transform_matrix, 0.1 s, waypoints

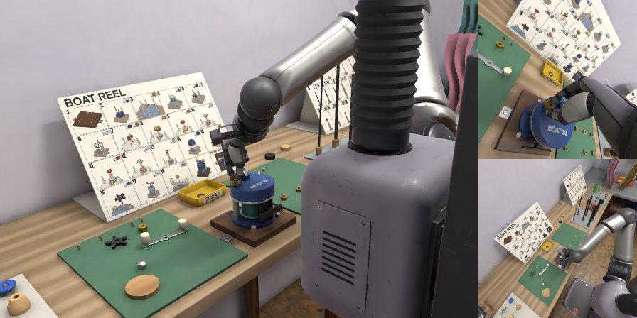R 397 -95 110, 0 0 -100, 94 -33 0, 5, tips 11 27 104, 14 51 105, 6 38 53, -8 36 47. Base. Camera -158 409 429, 69 -64 -35, -69 -72 -5
matrix: 0.332 0.943 0.000 0.397 0.943 -0.332 0.001 -0.095 0.001 -0.001 -1.000 0.110; gripper: 0.005; thumb: 0.011 0.027 0.104; index: 0.014 0.051 0.105; middle: 0.006 0.038 0.053; ring: -0.008 0.036 0.047
base: 0.000 0.000 0.000

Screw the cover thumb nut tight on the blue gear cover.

matrix: 0.328 0.945 -0.002 0.397 0.945 -0.328 0.001 -0.094 0.000 -0.002 -1.000 0.111; gripper: 0.010; thumb: 0.010 0.022 0.104; index: 0.014 0.055 0.106; middle: 0.006 0.037 0.053; ring: -0.008 0.035 0.047
base: 0.000 0.000 -0.001
